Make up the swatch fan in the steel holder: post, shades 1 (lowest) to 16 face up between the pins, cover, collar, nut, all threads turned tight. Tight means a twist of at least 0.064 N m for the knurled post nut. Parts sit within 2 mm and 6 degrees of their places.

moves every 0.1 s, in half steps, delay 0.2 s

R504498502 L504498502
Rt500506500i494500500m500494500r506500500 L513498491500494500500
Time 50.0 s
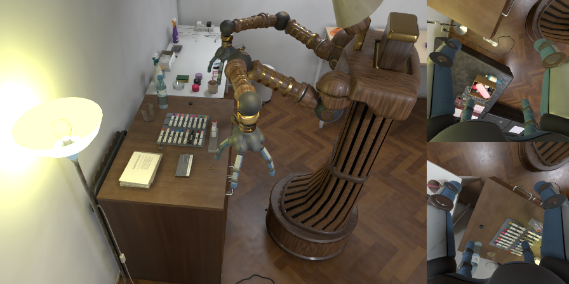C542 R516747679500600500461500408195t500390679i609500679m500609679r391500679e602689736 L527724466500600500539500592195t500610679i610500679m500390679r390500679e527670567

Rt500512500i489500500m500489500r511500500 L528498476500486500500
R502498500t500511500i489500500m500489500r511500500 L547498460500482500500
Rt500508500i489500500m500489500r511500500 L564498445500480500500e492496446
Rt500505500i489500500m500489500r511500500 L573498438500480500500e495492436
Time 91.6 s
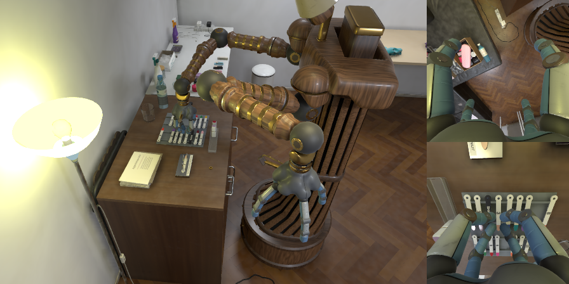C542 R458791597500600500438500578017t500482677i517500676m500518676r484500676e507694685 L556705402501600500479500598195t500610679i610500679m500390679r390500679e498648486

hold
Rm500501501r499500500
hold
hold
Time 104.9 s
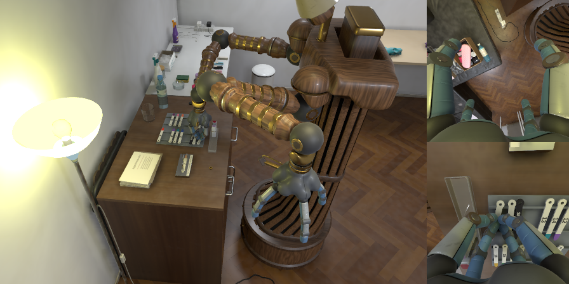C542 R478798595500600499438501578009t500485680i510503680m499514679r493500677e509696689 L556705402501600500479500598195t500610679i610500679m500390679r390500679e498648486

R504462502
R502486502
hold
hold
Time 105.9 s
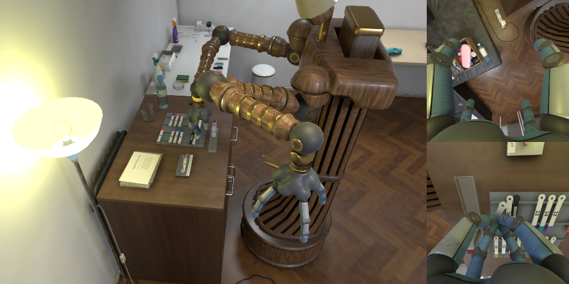C542 R478791594500600500438500578009t500485680i509503680m499514679r493500677e510692690 L556705402501600500479500598195t500610679i610500679m500390679r390500679e498648486

hold
R502508502t500507496i491497494m501492496r504500498
R502516504t500501498i500497497m501499498r496500500
R502512504t500494499i510497499m501506500r487501502
Rt500492499i513498500m501509500r485501502
Rt500493500i514499501
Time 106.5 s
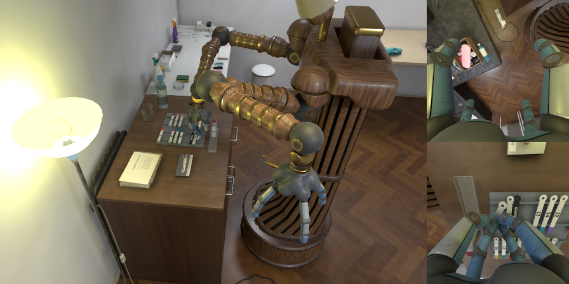C542 R478793595500600500438501578010t500484680i510502679m499514679r492499677e510693690 L556705402501600500479500598195t500610679i610500679m500390679r390500679e498648486

Ri507500501
Rt500499500
hold
Rr499500500
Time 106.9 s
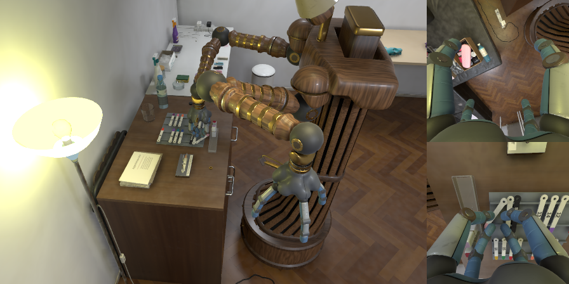C542 R478793595500600500438500578026t500476679i523500679m500522678r478500679e510693690 L556705402501600500479500598195t500610679i610500679m500390679r390500679e498648486

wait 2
R502470502e500480498
R502442502e502462502
R502428500
R504436502
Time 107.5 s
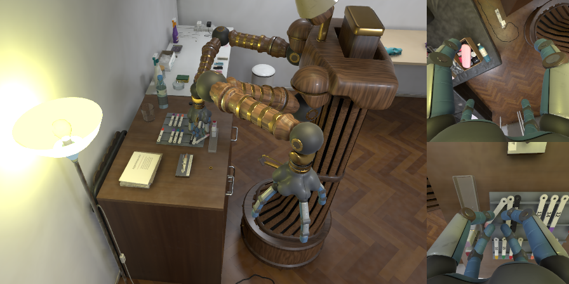C542 R478791595500600500438501578027t500477679i524500679m500523679r477500679e510692690 L556705402501600500479500598195t500610679i610500679m500390679r390500679e498649486

R502462502
R500488502
hold
hold
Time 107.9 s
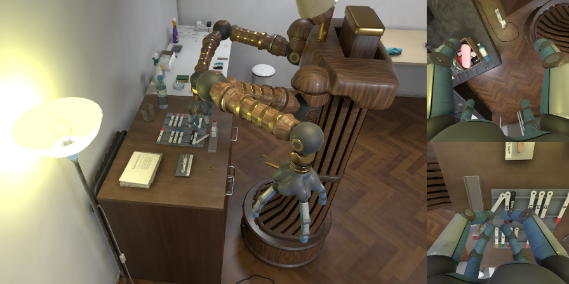C542 R478778595500600499438500578027t500477679i523500679m500523679r477500679e511685692 L556705402501600500479500598195t500610679i610500679m500390679r390500679e498648486

hold
hold
Rt500496502i506500502m500504502r494500503
R502498502t500475507i531500508m500525507r468500509
Rt500447508i581500502m500556507r419500502
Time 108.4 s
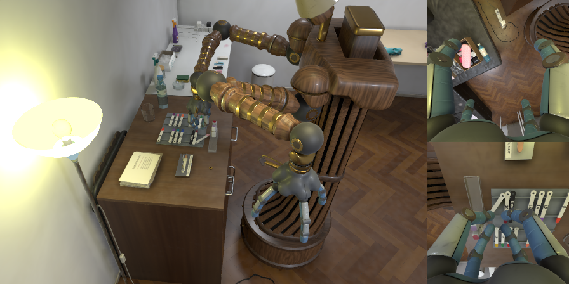C542 R478778595500600500438501578029t500476679i525500680m500524679r476500679e511685691 L556705402501600500479500598195t500610679i610500679m500390679r390500679e498648486

Rt500430500i599500486m500572500r401500485
Rt500445494i585500472m500561493r421500477
Rt500465492i548500475m500536492
Rt500485495r483500489
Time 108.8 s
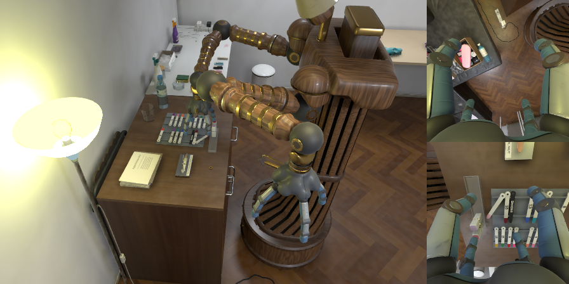C542 R478778595500600500438501578154t500412686i612500680m500585686r389500680e511685691 L556705402501600500479500598195t500610679i610500679m500390679r390500679e498648486

Ri508500493r493500495
Rr495500496
R494502500500492502500t500512500m500495500r493500493
R476510498498476502500t500514500m500489500
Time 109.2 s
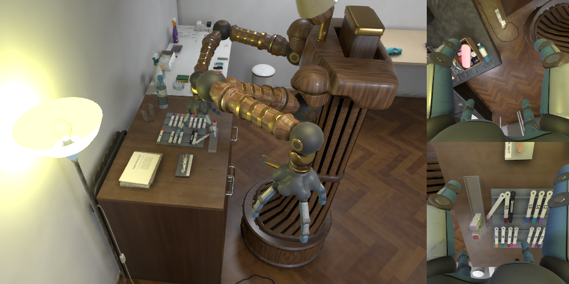C542 R478778595500600500438501578195t500389679i643500661m500609679r361500664e511685691 L556705402501600500479500598195t500610679i610500679m500390679r390500679e498648486

R461522493498466502500t500512500m500489500e491518485
R455534489498464502500t500507499m500490499
R479540490496464502500t500505500m500490499
R524540498496464502500t500504500m500489500
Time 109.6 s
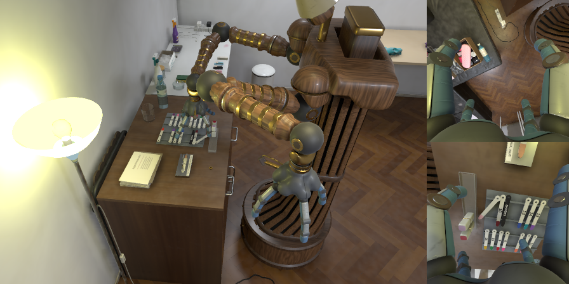C542 R472782594499600499424500565174t500404679i643500661m500598680r359500662e510687690 L556705402501600500479500598195t500610679i610500679m500390679r390500679e498648486

R548534502498466504500t500505500m500488500
R544528505498470504500t500507500m500488500e505512512
R530522502498478502500t500508500m500489500e502510506
R516520501t500508500m500488500e498514500
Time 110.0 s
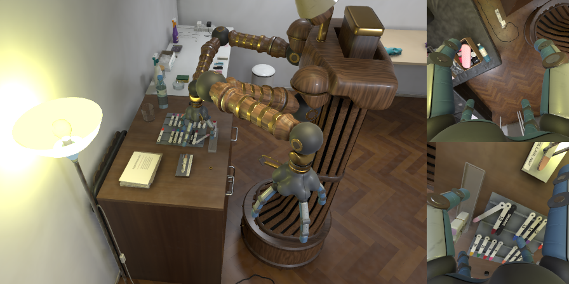C542 R477791593498600497408500540150t500412679i643500661m500582679r360500662e510693690 L556705402501600500479500598195t500610679i610500679m500390679r390500679e498648486

R506514502t500508500m500488500e500512498
R502504502t500508500m500488500
Rt500508500m500488500
Rt500508500m500488500
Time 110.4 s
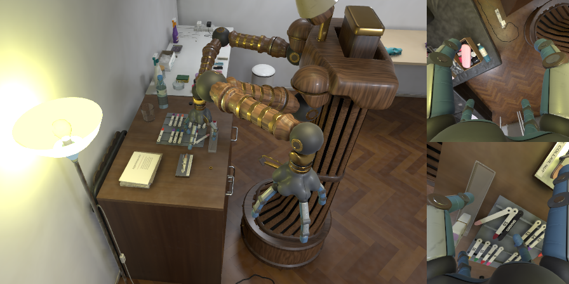C542 R478794593498600496407500536128t500421679i643500661m500569679r360500662e510695691 L556705402501600500479500598195t500610679i610500679m500390679r390500679e498648486

Rt500509500m500488500
Rt500512500m500488500
Rt500512500m500488498
Rt500512500m500488493
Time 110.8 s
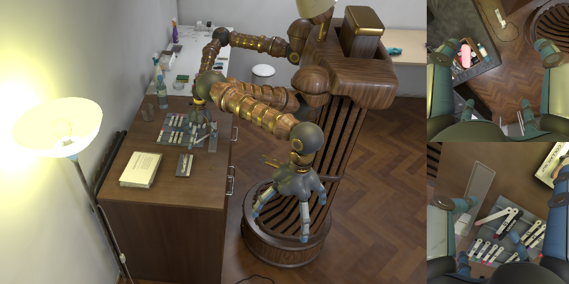C542 R478794593498600496407500536103t500432679i643500661m500555679r360500662e510695691 L556705402501600500479500598195t500610679i610500679m500390679r390500679e498648486

Rt500512500m500489490
Rt500512499m500489487
Rt500512494m500488491
Rt500512489m500489494
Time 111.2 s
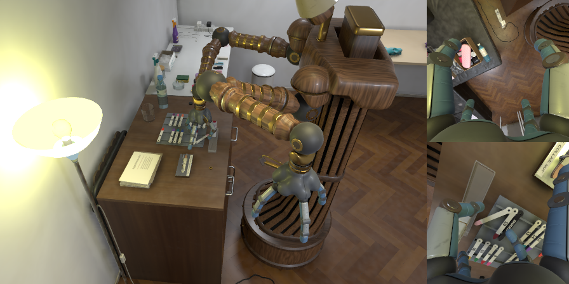C542 R478794593498600496407500536071t500449679i643500661m500539670r360500662e510695691 L556705402501600500479500598195t500610679i610500679m500390679r390500679e498648486

Rt500510488m500490498
Rt500512490m500489499
Rt500510495m500495500
Rt500507498m500495500
